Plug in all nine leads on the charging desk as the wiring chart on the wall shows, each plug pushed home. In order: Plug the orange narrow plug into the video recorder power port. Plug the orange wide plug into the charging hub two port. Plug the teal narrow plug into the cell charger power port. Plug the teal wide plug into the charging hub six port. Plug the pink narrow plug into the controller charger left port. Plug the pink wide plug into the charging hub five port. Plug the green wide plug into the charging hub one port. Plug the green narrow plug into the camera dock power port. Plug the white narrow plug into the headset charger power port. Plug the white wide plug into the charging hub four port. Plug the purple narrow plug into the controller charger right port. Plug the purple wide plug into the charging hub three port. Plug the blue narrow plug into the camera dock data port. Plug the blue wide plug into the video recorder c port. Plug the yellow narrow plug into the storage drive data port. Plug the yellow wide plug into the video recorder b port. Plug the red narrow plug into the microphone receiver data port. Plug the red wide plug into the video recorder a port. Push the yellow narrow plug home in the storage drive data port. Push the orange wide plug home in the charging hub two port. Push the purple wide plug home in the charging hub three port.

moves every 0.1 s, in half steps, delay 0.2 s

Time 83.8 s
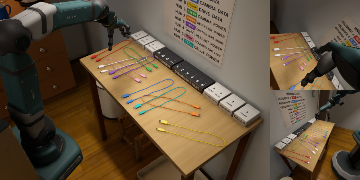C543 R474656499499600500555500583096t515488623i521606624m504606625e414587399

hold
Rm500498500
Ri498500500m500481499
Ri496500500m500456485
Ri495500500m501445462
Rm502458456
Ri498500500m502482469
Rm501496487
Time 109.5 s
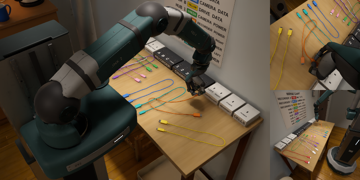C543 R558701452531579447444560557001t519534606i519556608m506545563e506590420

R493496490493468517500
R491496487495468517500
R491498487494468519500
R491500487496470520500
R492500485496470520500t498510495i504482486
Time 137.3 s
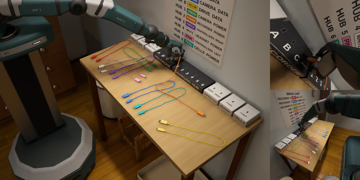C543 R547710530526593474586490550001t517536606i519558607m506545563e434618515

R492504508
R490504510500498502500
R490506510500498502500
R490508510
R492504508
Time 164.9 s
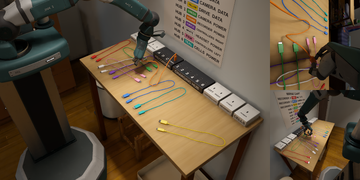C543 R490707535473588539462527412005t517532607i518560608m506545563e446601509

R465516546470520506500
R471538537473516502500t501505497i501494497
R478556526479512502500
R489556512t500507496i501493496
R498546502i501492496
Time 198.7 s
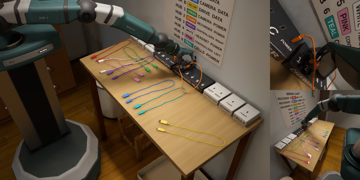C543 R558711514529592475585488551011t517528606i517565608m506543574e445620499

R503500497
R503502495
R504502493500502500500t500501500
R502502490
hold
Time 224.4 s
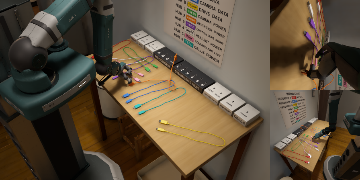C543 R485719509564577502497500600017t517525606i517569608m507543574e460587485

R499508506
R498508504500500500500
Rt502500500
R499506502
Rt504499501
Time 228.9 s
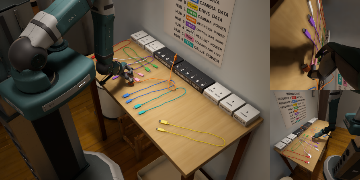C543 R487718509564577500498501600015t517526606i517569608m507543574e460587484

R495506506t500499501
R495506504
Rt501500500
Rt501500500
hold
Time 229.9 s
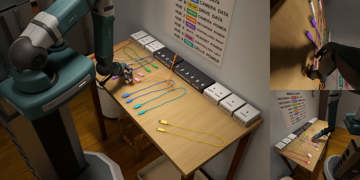C543 R486720510564576501497500600017t517524606i517569608m507543574e460589485

hold
R499496502
R499492502
R497492501
R498496499
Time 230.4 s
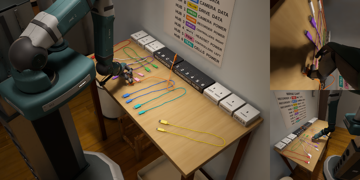C543 R487719511564576502497500600016t518525606i517569608m507543574e460588485

Rt499500500
hold
R500502500
R500508500
R500514500501502503500
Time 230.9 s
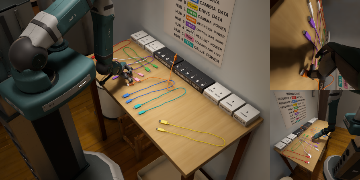C543 R486719510564576502497500600016t517525606i517569608m507543574e460588485

R498510499502506510500
R495502497501512516500
R494502495501514521500
R494502495501516523500t502499501
R496500495502518521500
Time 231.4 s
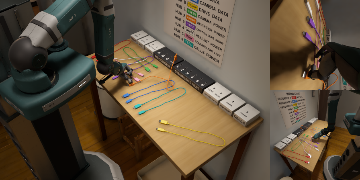C543 R485721510556583498505500600016t515526606i517569608m507543574e460587484

R496500495502520521500t503498501
R496502495504522522500
R496502495505522521500
R497502494505524521500
R495502493507526522500t503498500
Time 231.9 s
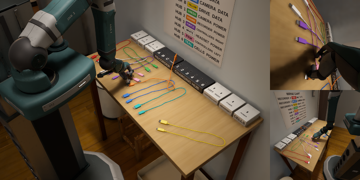C543 R484721508537592491523500597016t516525606i517569608m507543574e460583482

R495502493508526520500
R497502492510528519500
R499500493510528519500t499500500
R497500492510530519500t498501500
R497500492510530519500
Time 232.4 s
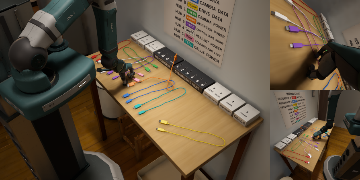C543 R482722506517598492547500589018t519523606i517570608m507543574e461581481

R498500490511528517500
R499500493509518509500i500499499
hold
R500500500500500500500
hold
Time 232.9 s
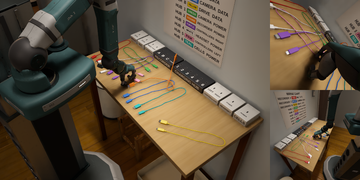C543 R481722505504600497563499578017t517524606i517569607m507543574e462581479

hold
R500492500i500500501
R500486500
R498488499
hold
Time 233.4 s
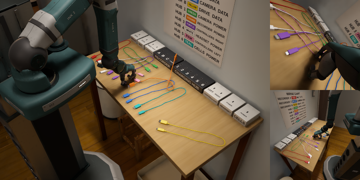C543 R481720505504600497563499578017t517524606i517569608m507543574e461580479

hold
hold
R506468488500504500500
R511440474499508502500
R518436456499512502500
R524450445498514499500
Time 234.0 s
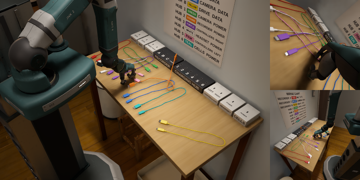C543 R482715503504600497564499577016t517525606i517569608m507543574e460573475

R516472461
R506492485499504502500
R502500496
R501500498500500500500
R501500498
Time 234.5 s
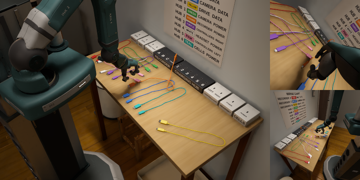C543 R485707495503600496570500572016t517524606i517569608m507543574e460566468

hold
R500498500499498497500t500505500i500495500
R500492500498490490500
R501484503498482481500
R503484506499476477500t500502500i500498500
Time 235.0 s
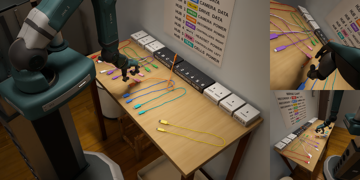C543 R486706495505600496569499573013t517527606i517566608m507543574e460566468

R506488510498476474500t500499500i500499499
R507492513498476474500t500500499i501497498
R506494514498478474500t500501500i500499500
R505494516498478474500t500501499i500498499
R507494517496478473500t500504499i500497499m500500497
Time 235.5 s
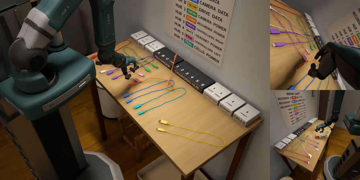C543 R488703497528596497550488586009t517529606i518562607m507543574e460567470

R509496518496478473500t500501500i500501500m499500501
R509496518497480471500t500500501
R509496518497480471500
R509496518497482471500
R509496518497482471500
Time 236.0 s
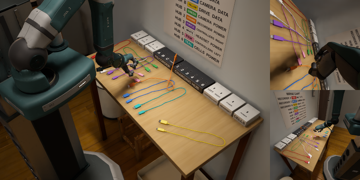C543 R491701502551586502528481594007t517531606i518563607m506543574e460572474

R508496515496484473500
R504498509498490483500
R501500503499496493500
hold
hold
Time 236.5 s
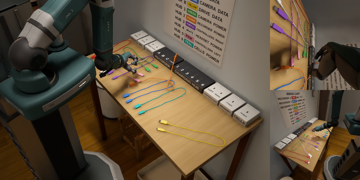C543 R493700506567574507512480597007t517531606i518563607m506543575e461576477

B500500496
B500500482
B500500464
B500500448
R501498498 B500500439
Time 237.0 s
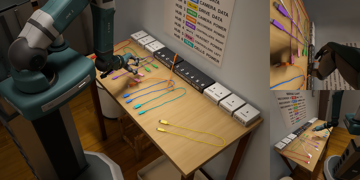C543 R497700501568573504517480596007t517531606i518563607m506543575e463576474

B500500437
R501500498 B500500443
B500500455
R500500500 B500500472
R500500502 B502500490
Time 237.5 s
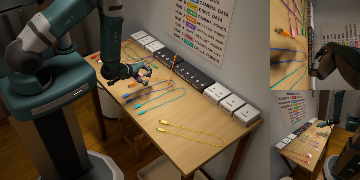C543 R509700479567573490537480591007t517531606i518563607m506543575e470576459

R499500504 B510500500
B523500502
B537500500
B549500499
B557500499
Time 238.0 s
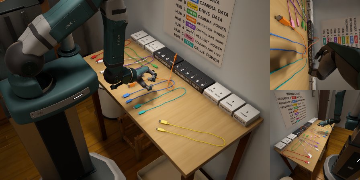C543 R515700470567573488538480590007t517531606i518563607m506543575e476576450

B561500499
B561500499
B559500499
B554500499
B545500499
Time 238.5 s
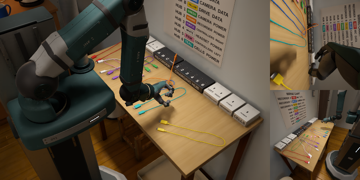C543 R532700443567574488538479590007t517531606i518563607m506543575e493576424

B533500500
R498498502 B520500500
B507500502
B500500509
B499500521
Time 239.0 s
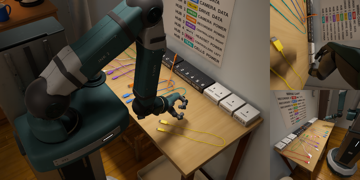C543 R540700430567574488538479590007t517531606i518563607m506543575e501576411

R500500500 B500500535
R500500500 B500500547
B500500557
B500500565
B500500571
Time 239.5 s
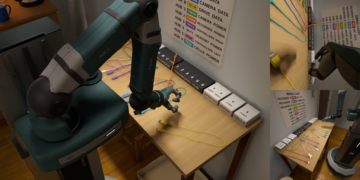C543 R533700445568574498526479594007t517531606i518563607m506543575e497576421

B500500575
R497500501 B500500577
B500500577
B500500575
B500500571
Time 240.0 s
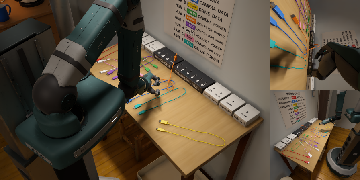C543 R512700472566574516499479598007t517531606i518563607m506543575e484576438

B500500564
R500500500 B500500555
B500500543
R501500499 B500500532
B500500520
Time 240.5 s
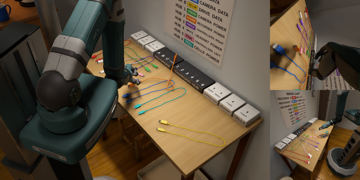C543 R491700488560574530477479595007t517531606i518563607m506543575e471576450

hold
R502498499
hold
R500500500
hold
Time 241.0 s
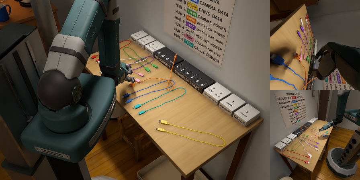C543 R488700490560573533474479594007t517531606i518563607m506543575e469576451

hold
R500504503
R503530516
R506554529
R505556530
R502540521500500500500
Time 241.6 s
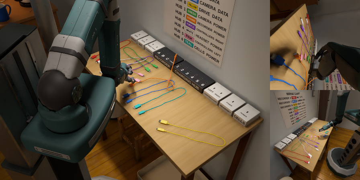C543 R488704493559574533474479594007t517531606i518563607m506543575e470582454

R499520511
R498506504500500500500
hold
hold
hold
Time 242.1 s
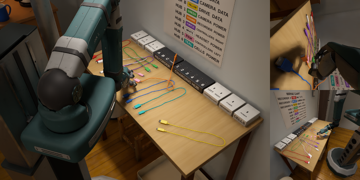C543 R489712497559574533473479594007t517531606i518563607m506543575e470588456

hold
R502516499
R504530499
R504532499
R502524499
R500514500
R500510500
